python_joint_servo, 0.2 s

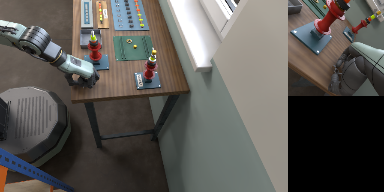R joints 29 -8 102 8 -59 -30, 475 -182 783, -5 -16 -99, 100 -7 -4, 13, tips 22 33 128, 23 79 131, 8 52 88, -13 49 78. Torso joints 724. Base. Camera 529 -666 1467, 23 48 -85, 96 -24 13
arm.servo_j([0.504, -0.139, 1.783, 0.142, -1.038, -0.529])
arm.gripper.move(0.013)
arm.move_thumb(0.022, 0.033, 0.128)
arm.move_index(0.023, 0.079, 0.131)
arm.move_middle(0.008, 0.052, 0.088)
arm.move_ring(-0.013, 0.049, 0.078)
torso.move(0.724)
base.move(0.000, 0.000, 0.000)

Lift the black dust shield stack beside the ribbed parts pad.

arm.servo_j([0.504, -0.140, 1.834, 0.138, -1.087, -0.521])
arm.move_thumb(0.022, 0.034, 0.129)
arm.move_middle(0.008, 0.052, 0.089)
arm.move_ring(-0.013, 0.048, 0.079)
